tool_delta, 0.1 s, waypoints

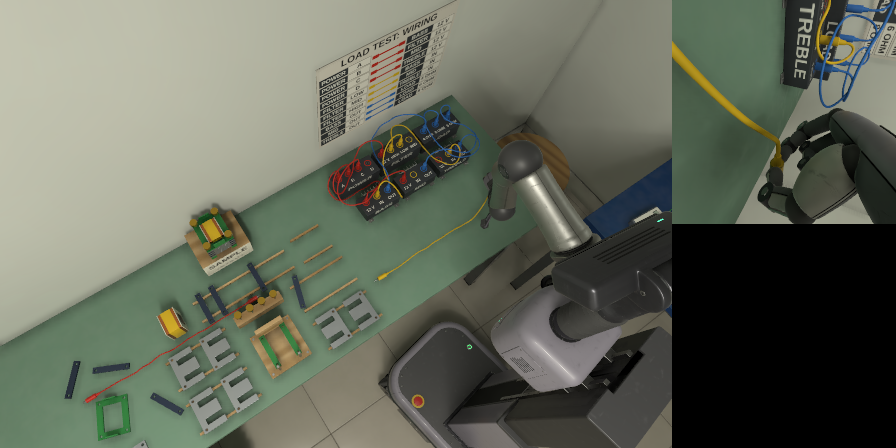R 520 1284 693, 62 69 36, -48 -3 88, 3, tips 15 26 90, 17 45 92, 5 37 54, -8 35 48. Base. Camera 1329, 1 92 40, 100 -1 0

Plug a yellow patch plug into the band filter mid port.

R492516479501512509498t501507497i501493495m500500500r500499501 B500499500
